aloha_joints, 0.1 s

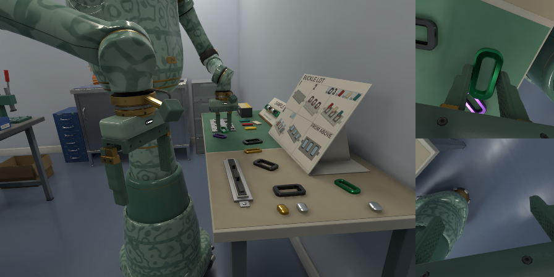R joints 27 66 -54 91 88 -78 44, 355 -445 957, 0 0 -100, 0 -100 0, 110. L joints 16 31 -62 100 58 -97 31, 272 147 872, 0 0 -100, -83 -55 1, 32. Torso joints 539. Base. Camera 618 -733 1156, -41 85 -33, 91 42 -5
[0.286, 0.535, -1.088, 1.749, 1.007, -1.688, 0.543, 0.29, 0.465, 1.154, -0.947, 1.585, 1.533, -1.355, 0.768, 1.00, 0.539, 0.000, 0.000, 0.000]

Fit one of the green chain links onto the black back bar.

[0.355, 0.384, -1.105, 1.622, 1.013, -1.729, 0.537, 0.21, 0.465, 1.153, -0.946, 1.585, 1.534, -1.355, 0.767, 1.00, 0.539, 0.000, 0.000, 0.000]
